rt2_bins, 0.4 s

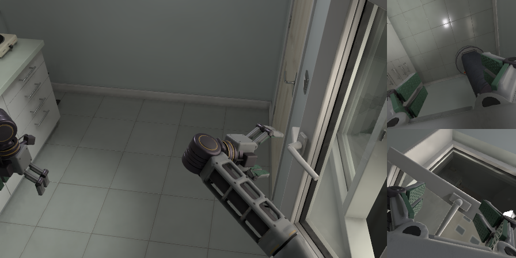R 561 -425 1566, 55 -73 -41, 39 -20 90, 104. L 451 257 1437, 0 0 -100, 0 -100 0, 112. Camera -206 -329 2303, 74 10 -66, 14 -99 0

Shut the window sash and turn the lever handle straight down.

0 99 88 133 128 106 92 96 128 128 128 128 128 128 0
